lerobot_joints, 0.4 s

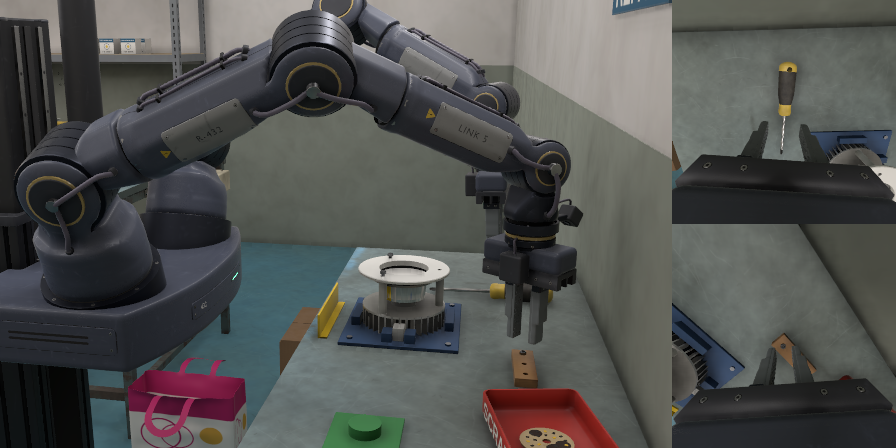R joints -7 66 11 56 -33 66 -27, 628 -85 46, 1 0 -100, 81 -59 0, 22. L joints -1 50 8 73 -31 60 15, 593 172 100, 5 0 -100, -12 -99 0, 44. Torso joints 505. Base. Camera 543 -1013 415, -17 95 -24, 98 18 0
{"right_j1.pos": -6.5, "right_j2.pos": 66.4, "right_j3.pos": 11.1, "right_j4.pos": 55.6, "right_j5.pos": -33.0, "right_j6.pos": 66.0, "right_j7.pos": -27.2, "right_grip.pos": 20, "left_j1.pos": -0.9, "left_j2.pos": 49.6, "left_j3.pos": 8.2, "left_j4.pos": 73.0, "left_j5.pos": -30.6, "left_j6.pos": 60.3, "left_j7.pos": 14.7, "left_grip.pos": 40, "t1.pos": 505.3, "forward.pos": 0.0, "left.pos": 0.0, "turn_left.pos": 0.0}

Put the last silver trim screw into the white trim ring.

{"right_j1.pos": -6.3, "right_j2.pos": 67.7, "right_j3.pos": 10.9, "right_j4.pos": 55.4, "right_j5.pos": -33.2, "right_j6.pos": 65.0, "right_j7.pos": -27.5, "right_grip.pos": 20, "left_j1.pos": -0.9, "left_j2.pos": 49.6, "left_j3.pos": 8.2, "left_j4.pos": 72.9, "left_j5.pos": -30.6, "left_j6.pos": 60.3, "left_j7.pos": 14.7, "left_grip.pos": 40, "t1.pos": 505.3, "forward.pos": 0.0, "left.pos": 0.0, "turn_left.pos": 0.0}
